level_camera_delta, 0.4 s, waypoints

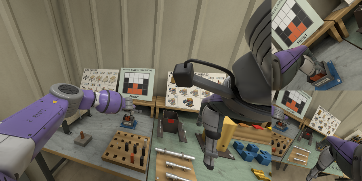R 163 178 162, 0 100 0, 49 0 87, 96, tips 15 -12 123, 21 106 124, 4 106 125, -13 107 122. L -33 431 598, -9 98 19, -19 17 -97, 1, tips 16 -35 124, 17 -59 125, 7 -44 63, -10 -43 56. Base. Camera 1281, 0 34 94, 100 0 0

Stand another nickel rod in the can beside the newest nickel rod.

R500500500t500500500 L511509512496499511499t503481493i502519492m500499500r500500500 B500500500
